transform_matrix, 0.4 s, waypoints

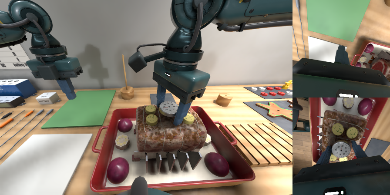R 311 -76 161, 3 3 -100, 90 44 4, 64. L 417 241 153, -1 1 -100, 3 -100 -1, 0. Base. Head -3 34. Camera 118 -5 339, 82 -5 -56, -5 -100 0
right matrix: -0.439 0.898 0.027 0.311 0.898 0.438 0.035 -0.076 0.020 0.039 -0.999 0.161; gripper: 0.064
left matrix: 0.999 0.032 -0.009 0.417 0.032 -0.999 0.011 0.241 -0.008 -0.011 -1.000 0.153; gripper: 0.000
base: 0.000 0.000 0.000
head: -0.055 0.600

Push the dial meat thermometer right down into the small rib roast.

right matrix: -0.438 0.898 0.027 0.311 0.899 0.437 0.035 -0.078 0.020 0.040 -0.999 0.201
left gripper: 0.043
